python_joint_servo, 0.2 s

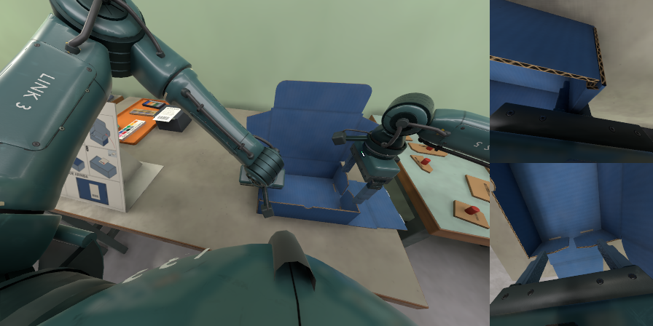R joints 88 52 -88 110 -91 91 -36, 432 -213 86, 2 0 -100, 100 8 2, 95. L joints 115 7 -129 117 67 -59 122, 423 33 29, 47 3 -88, -7 100 0, 9. Torso joints 315. Base. Head 12 46. Camera 105 17 444, 68 14 -72, 21 -98 0
right.servo_j([1.543, 0.900, -1.529, 1.927, -1.593, 1.589, -0.621])
right.gripper.move(0.095)
left.servo_j([2.006, 0.124, -2.260, 2.046, 1.170, -1.026, 2.124])
left.gripper.move(0.009)
torso.move(0.315)
base.move(0.000, 0.000, 0.000)
head.move(0.210, 0.804)

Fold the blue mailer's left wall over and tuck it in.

right.servo_j([1.525, 0.895, -1.544, 1.914, -1.605, 1.576, -0.630])
right.gripper.move(0.096)
left.servo_j([1.919, 0.135, -2.262, 2.014, 1.108, -1.045, 2.124])
left.gripper.move(0.008)
torso.move(0.313)
